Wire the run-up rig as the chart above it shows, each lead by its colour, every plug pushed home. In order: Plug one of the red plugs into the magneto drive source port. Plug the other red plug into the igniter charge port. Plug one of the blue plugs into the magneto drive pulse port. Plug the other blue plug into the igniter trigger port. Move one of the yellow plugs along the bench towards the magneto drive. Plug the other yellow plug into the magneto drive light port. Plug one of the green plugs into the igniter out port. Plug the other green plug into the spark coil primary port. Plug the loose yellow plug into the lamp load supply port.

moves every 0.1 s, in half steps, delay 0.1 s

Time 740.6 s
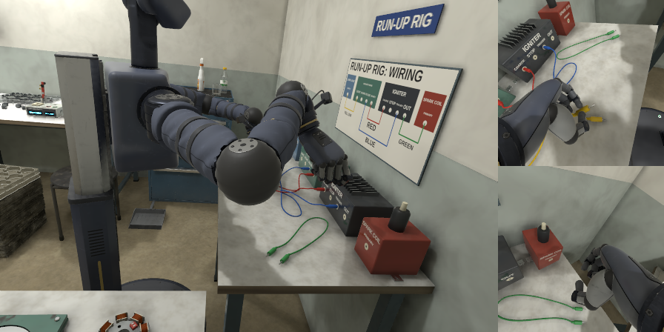C522 R556567404520597516561500421011t517528606i517566607m506543574r490540566l479539559e505539343 L513604488469593479419486557002t518466607i518444608m507455563r490457556l478458550e457561573

L515500554503466503500
L515500556503464503500
L515500556503466503500e476484520
L514500557504466505500
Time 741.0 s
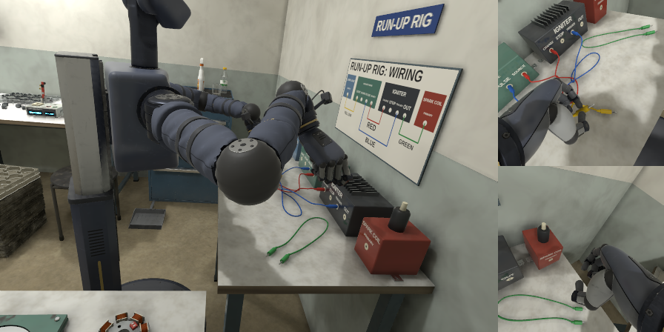C522 R556567404520597516561500421011t517528606i517566607m506543574r490540566l479539559e505539343 L517603500473592473407482534002t518466607i518444608m507455563r490457556l478458550e451559579

L513502555504466505500
L513502555503466503500
L514502557503464503500
L514502557502464506500
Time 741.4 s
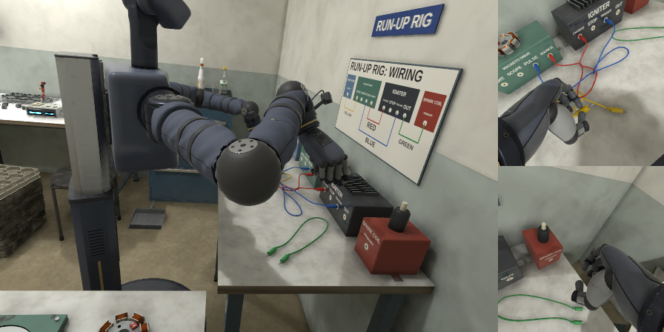C522 R556567404520597516561500421011t517528606i517566607m506543574r490540566l479539559e505539343 L520604512478592469403479508002t518466607i518444608m507455563r490457556l478458550e446557582

L515500554502466506500
L515500554501466504500t502494497i501505498
L513500555501464504500
L514502557501464504500
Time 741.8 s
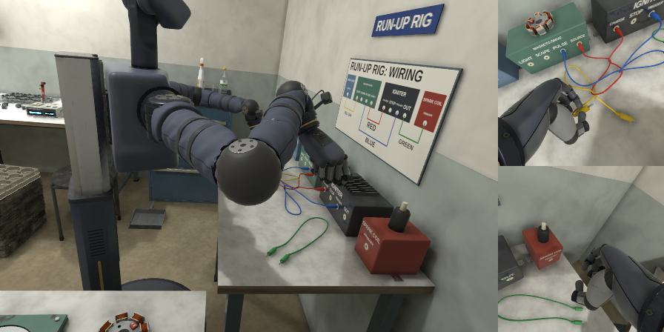C522 R556567404520597516561500421011t517528606i517566607m506543574r490540566l479539559e505539343 L524604524483592464405476482002t518466606i518444608m507455563r490457556l478458550e442556584

L513502555500466504500t499496499i501505498
L515502554498466505500t499496499i501505498e493490505
L515500554500466504500t498499502i500501501m499501511r500503510l501503509
L513500555500464504500t499498502
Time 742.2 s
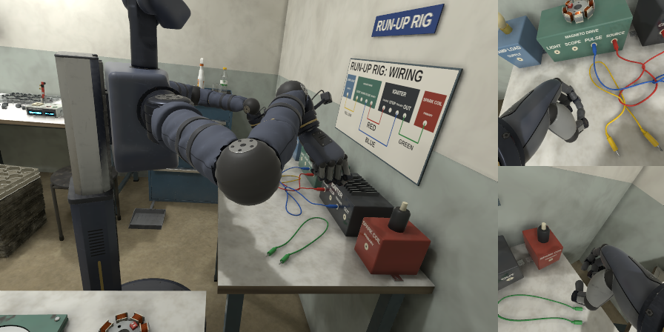C522 R556567404520597516561500421011t517528606i517566607m506543574r490540566l479539559e505539343 L527604536490591460414472457000t519461605i520449606m507455563r490457556l478458550e440555586

L511502551500466504500t499497501
L508502531501480502500t500499499
Lt500499498i500503498m500500499r500500499l500500499
L499500498500500500500t500499499m500500497r500500497l501500498
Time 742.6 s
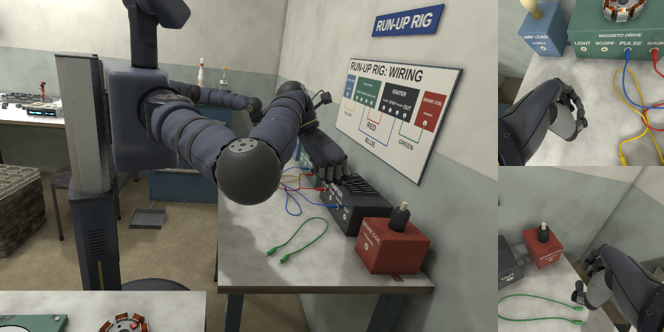C522 R556567405520597516561500421011t517528606i517566607m506543574r490540566l479539559e505539343 L530604547497591459427470439000t518460606i519448608m506456574r490460566l479461559e439554586

Ll501500497
Lm500500497r500500497
hold
L499500492501508497500t500501500i500499500m500500499r500499500
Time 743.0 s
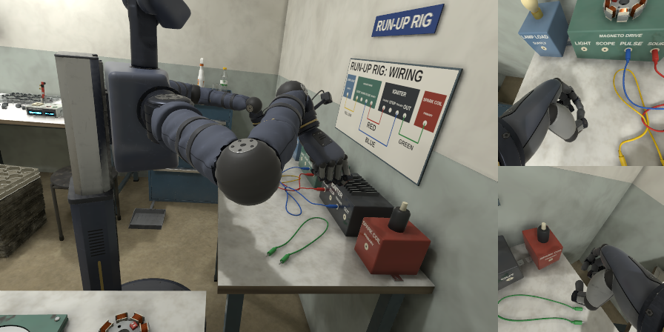C522 R556567404520597516561500421011t517528606i517566607m506543574r490540566l479539559e505539343 L530604546497591459427470439000t518460606i519449607m506456570r490460562l479461556e439554586

L497500482501520497500t500506501i499493500m500500502r500500502l500500501
L496500474502528495500t500510501i499487500l500500502
L494498468502532493500t500510501i499488500m500500502r500500502
L494498468502534493500i499493500m500500502r500500502l500500502
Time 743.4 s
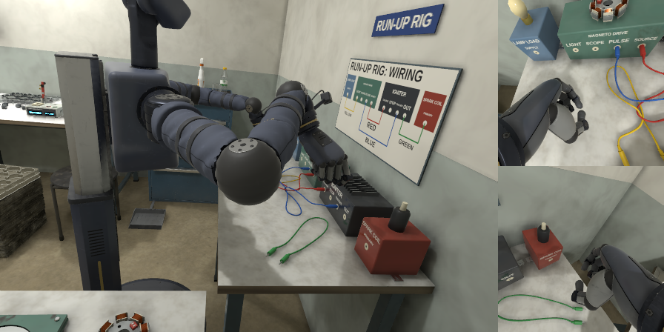C522 R556567404520597516561500421011t517528606i517566607m506543574r490540566l479539559e505539343 L529605543494591460419472449002t518466607i518441607m506456571r490460563l479461557e439554586

L496500467502534493500t500503499m500500502r500500502
L495500465502536493500t500501499m500500502
L495500465502536493500
L493500466500534494500
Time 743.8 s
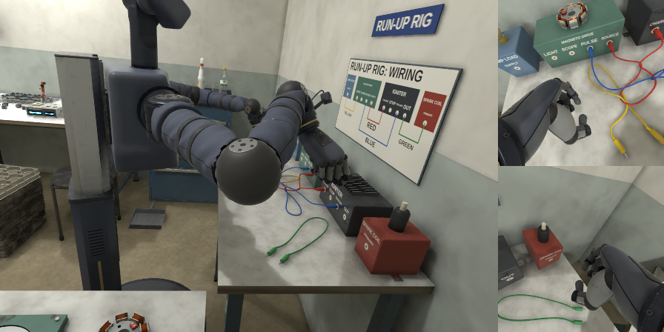C522 R556567404520597516561500421011t517528606i517566607m506543574r490540566l479539559e505539343 L528604536489593464407478472011t518472606i518434607m506456573r490460566l479461559e439556586

L493500466500534494500
L493500466499536492500e506500498
L496500467497536493500
L494498468498534494500
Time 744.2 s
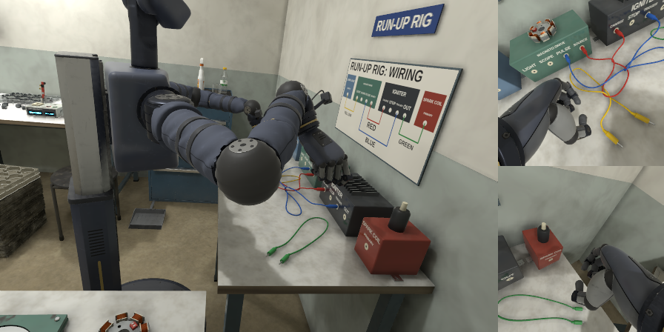C522 R556567404520597516561500421011t517528606i517566607m506543574r490540566l479539559e505539343 L526604528484593468401483498012t518472606i518434607m506457574r490460566l479461559e440557585

L493498466498534494500
L495500465497534493500
L495500465495534493500
L493500466495536493500
